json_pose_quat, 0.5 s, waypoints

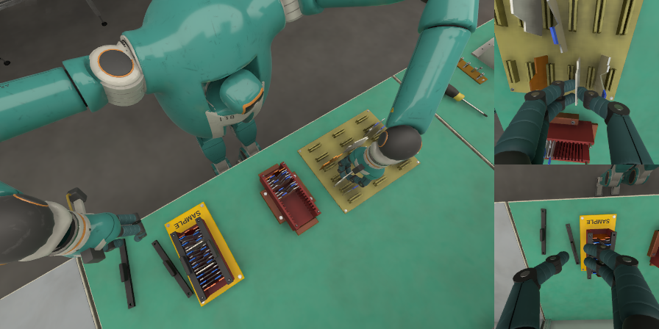R 341 -389 236, 0 0 -100, 0 100 0, 21, tips 0 -20 145, 12 18 147, -12 18 147. L 475 182 71, -5 -1 -100, 100 1 -5, 0, tips 0 7 144, 12 -7 146, -12 -6 146. Base. Camera 500 -175 713, -32 17 -93, 53 85 -3
{"right": {"position": [0.341, -0.389, 0.236], "rotation": [0.002, -0.001, -1.000, 0.000], "gripper": 0.021, "thumb": [0.000, -0.020, 0.145], "index": [0.012, 0.018, 0.147], "middle": [-0.012, 0.018, 0.147]}, "left": {"position": [0.475, 0.182, 0.071], "rotation": [0.015, -0.704, -0.710, 0.019], "gripper": 0.000, "thumb": [0.000, 0.007, 0.144], "index": [0.012, -0.007, 0.146], "middle": [-0.012, -0.006, 0.146]}, "base": [0.000, 0.000, 0.000]}

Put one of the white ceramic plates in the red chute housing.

{"right": {"gripper": 0.022, "index": [0.012, 0.019, 0.146], "middle": [-0.012, 0.019, 0.146]}, "left": {"position": [0.468, 0.167, 0.132], "rotation": [0.021, -0.703, -0.710, 0.017], "thumb": [0.000, -0.015, 0.131], "index": [0.012, 0.011, 0.136], "middle": [-0.012, 0.012, 0.137]}}
